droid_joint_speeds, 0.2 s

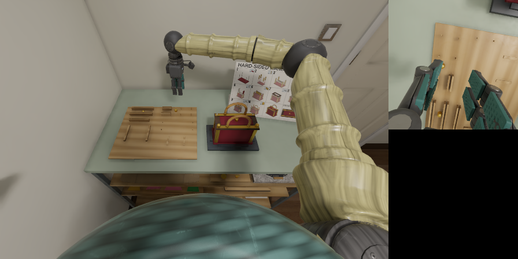R joints 96 28 82 86 96 86 -15, 828 -52 201, -2 0 -100, -95 30 1, 44. Torso joints 697. Base. Head -10 51. Camera 125 -14 720, 62 -11 -78, -17 -99 0

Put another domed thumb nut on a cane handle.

[-0.23, -0.27, -0.04, -0.36, -0.14, -0.16, -0.43, 0.60, 0.014, 0.000, 0.000, 0.00, 0.00, 0.00]
